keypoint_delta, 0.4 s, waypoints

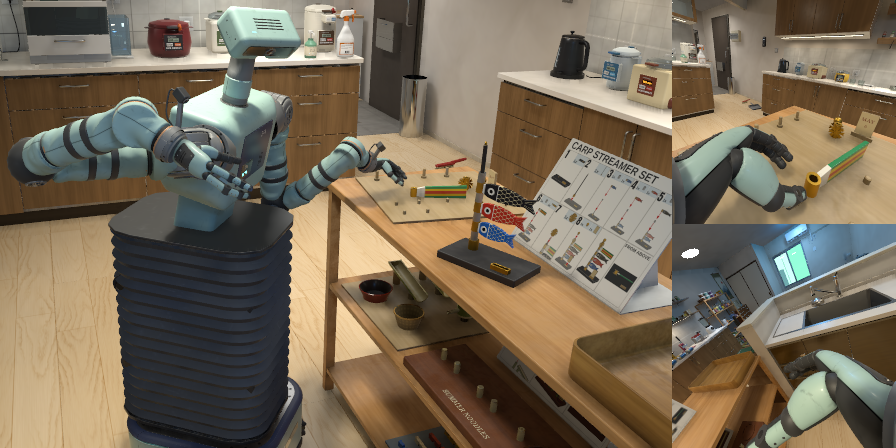R -150 389 1128, 85 39 35, 28 21 -94, 81, tips 13 -10 103, 18 89 104, 3 90 105. L 219 674 1951, 77 63 -15, -19 0 -98, 31, tips 12 -17 104, 20 -61 105, 6 -62 105. Base. Camera 732, 1 39 92, 100 -3 0

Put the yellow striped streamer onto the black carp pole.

R500500500 L536531490501501508498501500t500500500 B500500500
